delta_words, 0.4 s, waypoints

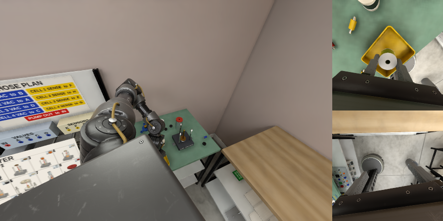R 571 315 -269, 0 100 0, 56 0 -83, 110. L -56 708 345, 3 100 4, 78 1 -62, 45. Head 56 41. Camera 1635, 0 65 76, 100 0 0

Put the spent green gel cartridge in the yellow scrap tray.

R right 0 tipaway 0 L left 1 down 27 tipnear 1 tipright 1 open 17
